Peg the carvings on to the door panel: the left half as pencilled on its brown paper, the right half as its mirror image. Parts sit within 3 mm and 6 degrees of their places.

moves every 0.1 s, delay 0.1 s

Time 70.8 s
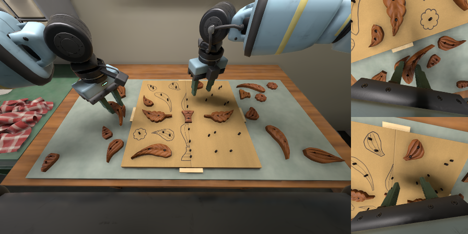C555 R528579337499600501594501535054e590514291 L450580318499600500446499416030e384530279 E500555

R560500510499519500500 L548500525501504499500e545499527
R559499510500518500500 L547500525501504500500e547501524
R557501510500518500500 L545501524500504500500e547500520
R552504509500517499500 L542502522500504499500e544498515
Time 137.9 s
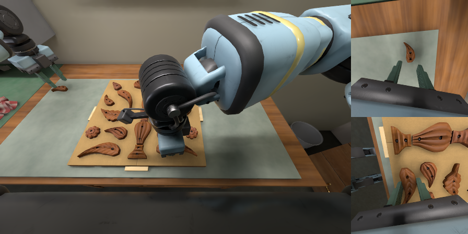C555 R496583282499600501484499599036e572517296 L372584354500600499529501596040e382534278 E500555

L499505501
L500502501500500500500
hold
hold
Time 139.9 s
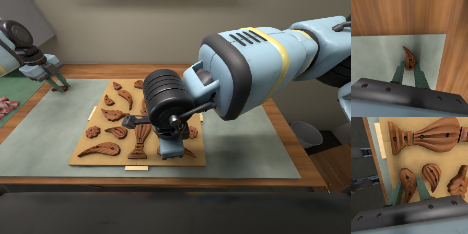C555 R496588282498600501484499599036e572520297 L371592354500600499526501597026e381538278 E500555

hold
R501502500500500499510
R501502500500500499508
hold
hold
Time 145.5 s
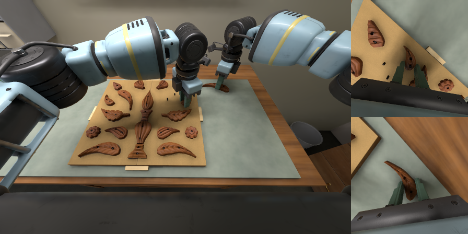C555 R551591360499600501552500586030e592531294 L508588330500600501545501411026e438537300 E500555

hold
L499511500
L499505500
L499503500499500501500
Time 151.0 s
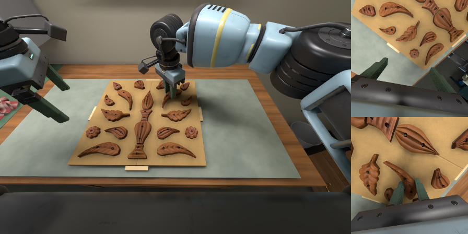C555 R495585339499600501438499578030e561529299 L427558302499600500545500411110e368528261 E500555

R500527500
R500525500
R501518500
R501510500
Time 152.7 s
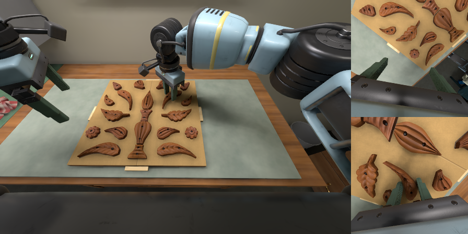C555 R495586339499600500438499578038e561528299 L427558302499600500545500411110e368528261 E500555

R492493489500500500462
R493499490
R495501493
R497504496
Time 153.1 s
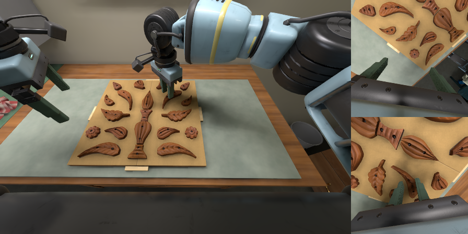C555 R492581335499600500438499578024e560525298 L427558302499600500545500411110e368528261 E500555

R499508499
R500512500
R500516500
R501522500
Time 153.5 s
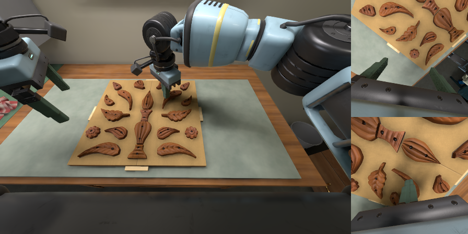C555 R491583334499600501438499578000e560526299 L427558302499600500545500411110e368528261 E500555

R501525501
R501527501
R502523500
R502510500
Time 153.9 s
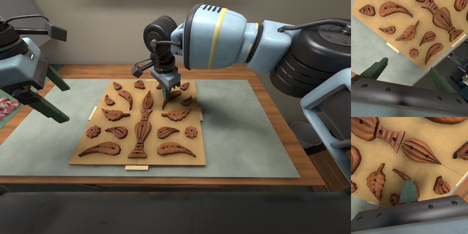C555 R491585335499600501438498578000e560528300 L427558302499600500545501411110e368528262 E500555

R502497500
R501490500
R500486500
R500491500
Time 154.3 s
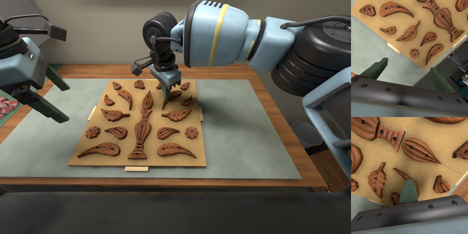C555 R491583334500600500438500578000e560526298 L427558302499600500545500411110e368528261 E500555

R500496501
hold
hold
hold
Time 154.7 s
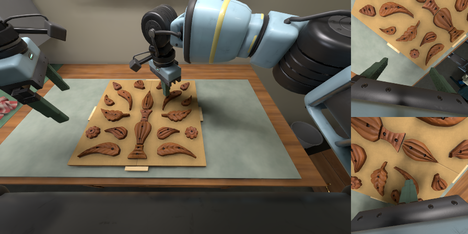C555 R491580334499600500438499578000e560525298 L427558302499600500545500411110e368528261 E500555

R505499504
R510499510
R517499518
R522500523
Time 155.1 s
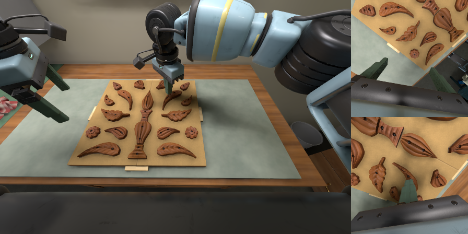C555 R494580337499600500438499578000e561525298 L427558302499600500545500411110e368528261 E500555

R526501526
R526502527
R522504523
R517505517
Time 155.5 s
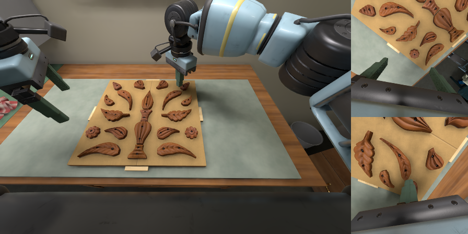C555 R505580349499600500438499578000e564527299 L427558302499600500545500411110e368528261 E500555

R511505511
R505504506
R502503502
R500503500
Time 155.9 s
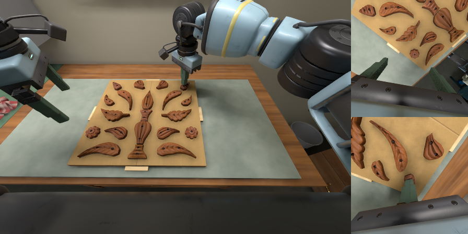C555 R509582353499600500438499578000e565528299 L427558302499600500545500411110e368528261 E500555

R500505500
R500507500
R500511500
R500513500
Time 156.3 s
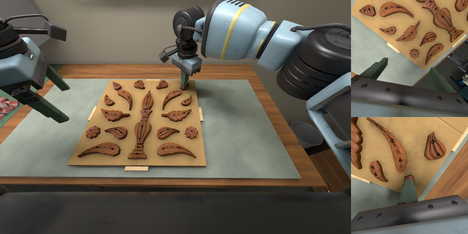C555 R510585353500600500438499578000e565529299 L427558302499600500545500411110e368528261 E500555

R500518500
R500523500
R500525500
R500523500
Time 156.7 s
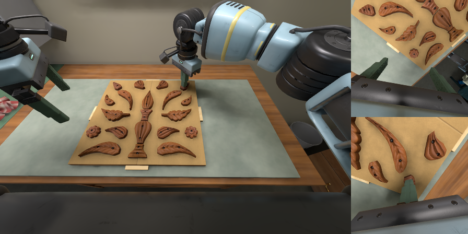C555 R509585354499600502438498578000e565530300 L427558302499600500545501411110e368528262 E500555

R500511500
R500498500
R500490500
R499486500
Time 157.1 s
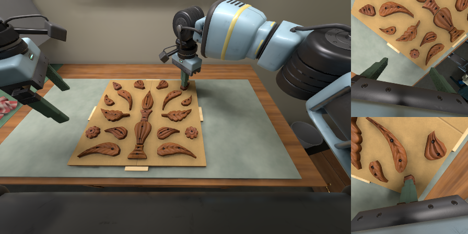C555 R510584353500600500438500578000e565529299 L427558302499600500545500411110e368528260 E500555

R499490499
R500496500
hold
hold
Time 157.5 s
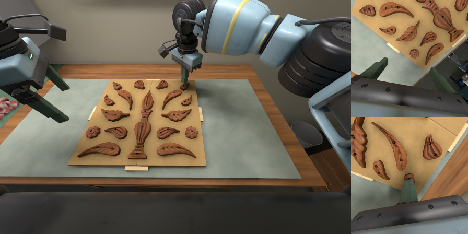C555 R509580353499600500438499578000e565528299 L427558302499600500545500411110e368528261 E500555

hold
R498499491
R495498481e512492498
R492498469
R490499458
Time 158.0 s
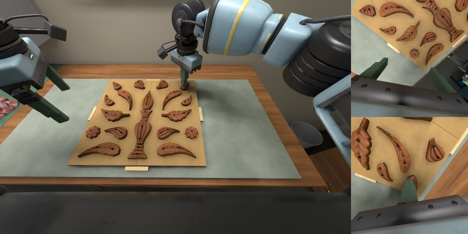C555 R508580349499600501438499578000e567526298 L427558302499600500545500411110e368528261 E500555

R487500450
R486500446
R486500444
R485500443e502492498
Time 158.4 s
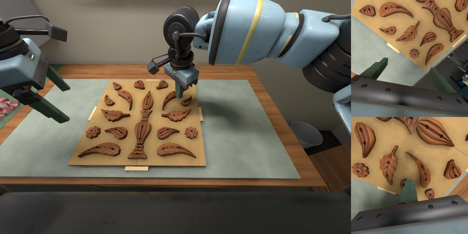C555 R503580328500600501438499578000e575524297 L427558302499600500545500411110e368528261 E500555

R485500443e498490498
R486500444 Le500497499
R486500446
R486501449
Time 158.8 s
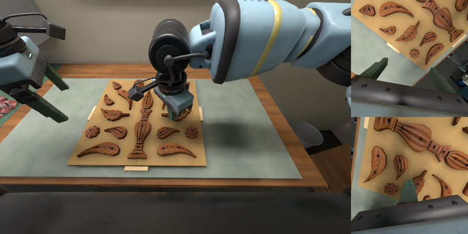C555 R497580303499600501438499578000e574519296 L427557302499600500545500411110e368527261 E500555

R489504458
R492505469
R495505480
R497504490
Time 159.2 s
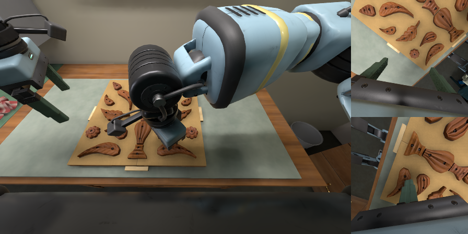C555 R492581284499600501438499578000e568518297 L427558302499600500545500411110e368527260 E500555

R499503496
R500503499
R500504500
R500506500
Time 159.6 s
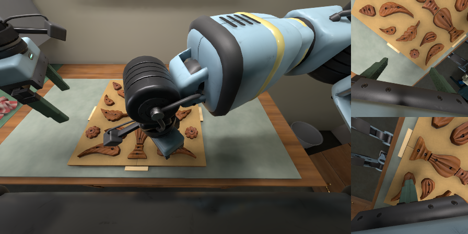C555 R491583281499600500438499578000e567518297 L427557302499600500545500411110e368527260 E500555

R500509500
R500511500
R500515500
R500519500
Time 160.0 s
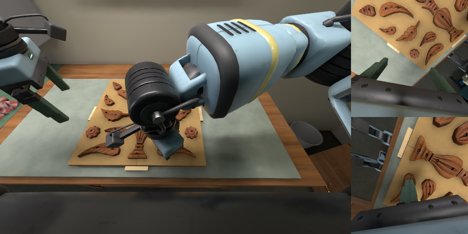C555 R491585281499600501438499578000e566520297 L427557302499600500545500411110e368527261 E500555

R500519501
R500517501
R500507501
R500496501
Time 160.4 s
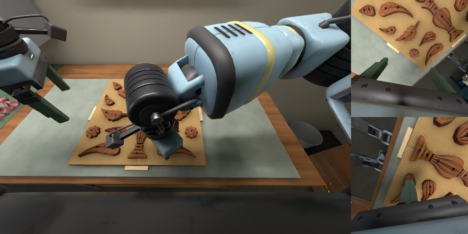C555 R491585281500600501438499578000e566520298 L427558302499600500545500411110e368528261 E500555

R500490501
R500487500e504491498
R500491500e502492498
R500496500
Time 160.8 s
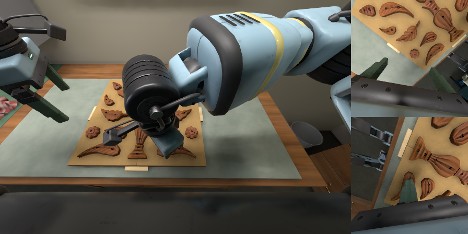C555 R491582281500600500438499578000e567518297 L427557302499600500545500411110e368527260 E500555

R500499500
hold
hold
R508496502500500500540
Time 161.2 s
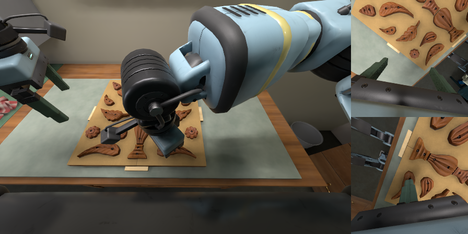C555 R491580281499600500438499578000e567517296 L427557302499600500545500411110e368527260 E500555

R518493505500500500540
R529490508500500500540
R539488510500500500540
R546486511500500500540
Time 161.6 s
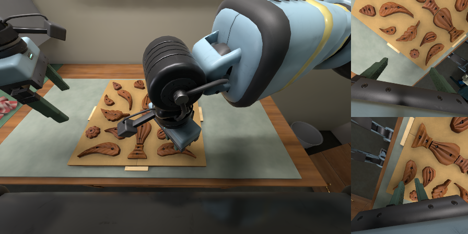C555 R501577284499600501438499578035e575516296 L427557302499600500545500411110e368527260 E500555

R551486512500500500540e553496482
R552485513500500500540
R552485513499500499539 L500500500
R552485513
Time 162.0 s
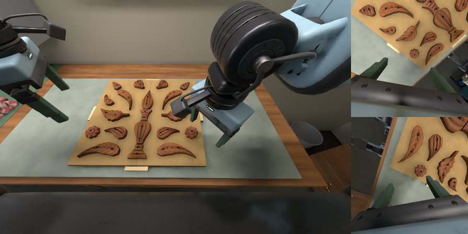C555 R523570289499600501438499578093e599515288 L427557302499600500545500411110e368527260 E500555

R553485513e544503470
R552485513e541503468
R552485513e538506467
R551486513e532506468
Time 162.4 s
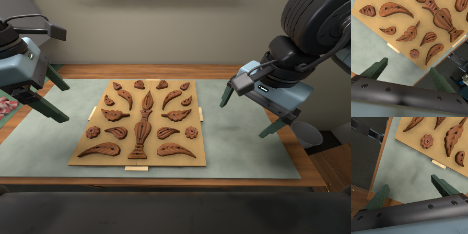C555 R547564295499600500438499578110e619517275 L427558302499600500545500411110e368527260 E500555

R547487512
R538489510
R529492508
R518494505
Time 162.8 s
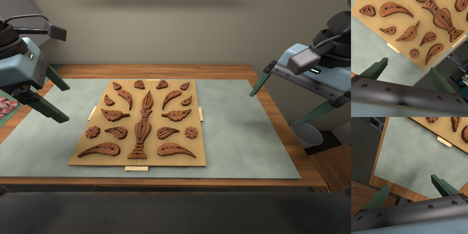C555 R566558300499600500438499578110e630520262 L427558302499600500545500411110e368527260 E500555

R509496503
R503499501
hold
R500501500
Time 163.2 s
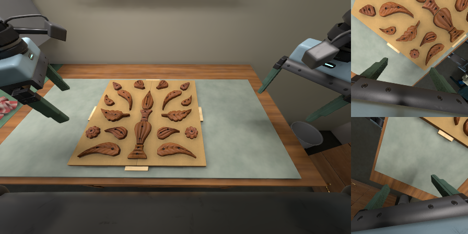C555 R570557301500600500438500578110e632521260 L427558302499600500545500411110e368527260 E500555

hold
hold
hold
hold
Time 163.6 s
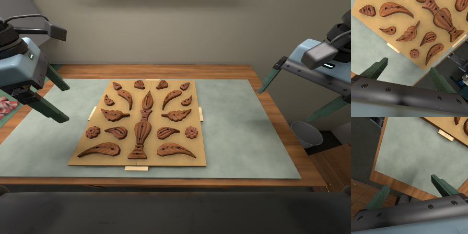C555 R570557301500600500438500578110e632521260 L427558302499600500545500411110e368527260 E500555

hold
hold
hold
hold
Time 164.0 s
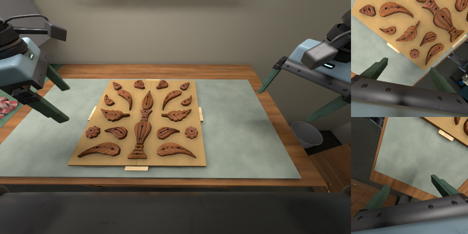C555 R570557301500600500438500578110e632521260 L427558302499600500545500411110e368527260 E500555

done
